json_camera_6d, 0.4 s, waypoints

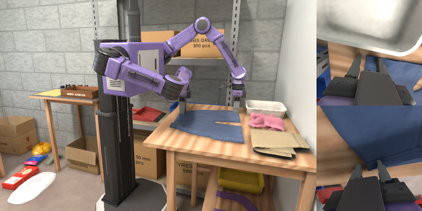R 146 27 1270, 2 96 27, -29 27 -92, 46. L 455 25 1262, 2 96 27, -29 26 -92, 46. Base. Camera 393, -1 -96 -28
{"right": {"position": [0.146, 0.027, 1.270], "rotation": [0.956, 0.065, -0.285, -0.292, 0.266, -0.919], "gripper": 0.046}, "left": {"position": [0.455, 0.025, 1.262], "rotation": [0.956, 0.065, -0.287, -0.294, 0.263, -0.919], "gripper": 0.046}, "base": [0.000, 0.000, 0.000]}

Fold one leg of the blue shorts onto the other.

{"right": {"position": [0.145, 0.031, 1.268], "rotation": [0.957, 0.072, -0.283, -0.291, 0.266, -0.919], "gripper": 0.038}, "left": {"position": [0.454, 0.029, 1.260], "rotation": [0.956, 0.073, -0.285, -0.294, 0.265, -0.918], "gripper": 0.038}, "base": [0.000, 0.000, 0.000]}
